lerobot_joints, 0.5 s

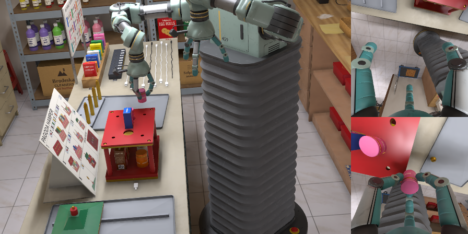R joints 89 48 -93 119 -126 105 3, 431 -214 224, 0 0 -100, -82 -58 0, 30, tips 0 -23 147, 20 12 146, -20 12 146. L joints 116 37 -85 107 -111 130 -63, 424 163 464, 0 0 -100, 0 -100 0, 142, tips 0 82 147, 71 -41 147, -71 -41 147. Torso joints 503. Base. Camera 1465 1316 1124, -54 -69 -49, -76 65 -8
{"right_j1.pos": 88.7, "right_j2.pos": 47.7, "right_j3.pos": -93.3, "right_j4.pos": 118.8, "right_j5.pos": -125.9, "right_j6.pos": 104.8, "right_j7.pos": 3.0, "right_grip.pos": 21, "right_thumb_x.pos": 0.0, "right_thumb_y.pos": -22.8, "right_thumb_z.pos": 146.5, "right_index_x.pos": 20.2, "right_index_y.pos": 11.9, "right_index_z.pos": 146.3, "right_middle_x.pos": -20.4, "right_middle_y.pos": 11.6, "right_middle_z.pos": 146.0, "left_j1.pos": 115.9, "left_j2.pos": 37.0, "left_j3.pos": -84.8, "left_j4.pos": 106.7, "left_j5.pos": -110.6, "left_j6.pos": 129.8, "left_j7.pos": -63.1, "left_grip.pos": 100, "left_thumb_x.pos": 0.0, "left_thumb_y.pos": 82.0, "left_thumb_z.pos": 146.6, "left_index_x.pos": 71.1, "left_index_y.pos": -41.0, "left_index_z.pos": 146.5, "left_middle_x.pos": -71.1, "left_middle_y.pos": -41.0, "left_middle_z.pos": 146.5, "t1.pos": 503.3, "forward.pos": 0.0, "left.pos": 0.0, "turn_left.pos": 0.0}

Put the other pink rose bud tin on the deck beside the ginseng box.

{"right_j1.pos": 98.7, "right_j2.pos": 28.0, "right_j3.pos": -93.9, "right_j4.pos": 89.1, "right_j5.pos": -117.8, "right_j6.pos": 109.5, "right_j7.pos": -19.2, "right_grip.pos": 11, "right_thumb_x.pos": 0.0, "right_thumb_y.pos": -11.4, "right_thumb_z.pos": 142.0, "right_index_x.pos": 7.1, "right_index_y.pos": 3.9, "right_index_z.pos": 140.3, "right_middle_x.pos": -7.0, "right_middle_y.pos": 3.4, "right_middle_z.pos": 139.8, "left_j1.pos": 116.0, "left_j2.pos": 37.1, "left_j3.pos": -84.7, "left_j4.pos": 106.8, "left_j5.pos": -110.5, "left_j6.pos": 129.8, "left_j7.pos": -63.0, "left_grip.pos": 100, "left_thumb_x.pos": 0.0, "left_thumb_y.pos": 82.0, "left_thumb_z.pos": 146.6, "left_index_x.pos": 71.1, "left_index_y.pos": -41.0, "left_index_z.pos": 146.5, "left_middle_x.pos": -71.1, "left_middle_y.pos": -41.0, "left_middle_z.pos": 146.5, "t1.pos": 503.3, "forward.pos": 0.0, "left.pos": 0.1, "turn_left.pos": 0.0}
